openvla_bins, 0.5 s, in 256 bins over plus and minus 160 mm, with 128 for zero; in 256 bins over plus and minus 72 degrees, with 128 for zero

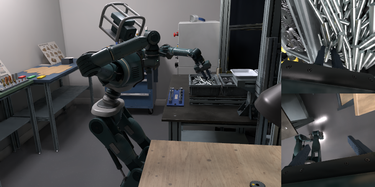R 57 -49 1175, 4 95 30, -27 30 -91, 110. L 491 -116 1835, 52 78 35, -80 29 53, 19. Base. Camera 1410, -4 -95 -30

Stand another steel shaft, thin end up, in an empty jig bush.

128 128 128 128 128 128 255 129 131 128 128 128 127 0 128 128 128
